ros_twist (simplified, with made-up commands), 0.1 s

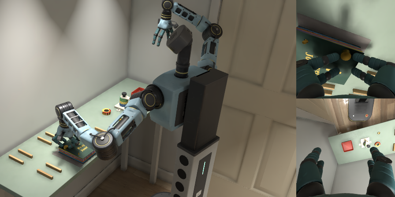R 406 -269 415, 0 0 -100, 0 100 0, 112, tips 19 -66 131, 19 66 131, -19 66 131, -19 -66 131. L 345 458 33, 5 -7 -100, 84 54 0, 25, tips 19 21 109, 19 -20 109, -19 -21 109, -19 20 109. Base. Camera -856 1266 1104, 58 -66 -48, -72 -69 8

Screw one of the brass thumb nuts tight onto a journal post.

right_twist: {linear: {x: 0.000, y: 0.000, z: 0.000}, angular: {x: 0.00, y: 0.00, z: 0.00}}
right_gripper: {position: 0.112}
right_thumb: {thumb_x: 0.000, thumb_y: 0.000, thumb_z: 0.000}
right_index: {index_x: 0.000, index_y: 0.000, index_z: 0.000}
right_middle: {middle_x: 0.000, middle_y: 0.000, middle_z: 0.000}
right_ring: {ring_x: 0.000, ring_y: 0.000, ring_z: 0.000}
left_twist: {linear: {x: 0.002, y: 0.000, z: -0.012}, angular: {x: 0.00, y: -0.03, z: 0.19}}
left_gripper: {position: 0.025}
left_thumb: {thumb_x: 0.000, thumb_y: 0.000, thumb_z: 0.000}
left_index: {index_x: 0.000, index_y: 0.000, index_z: 0.000}
left_middle: {middle_x: 0.000, middle_y: 0.000, middle_z: 0.000}
left_ring: {ring_x: 0.000, ring_y: 0.000, ring_z: 0.000}
cmd_vel: {linear: {x: 0.000, y: 0.000}, angular: {z: 0.00}}
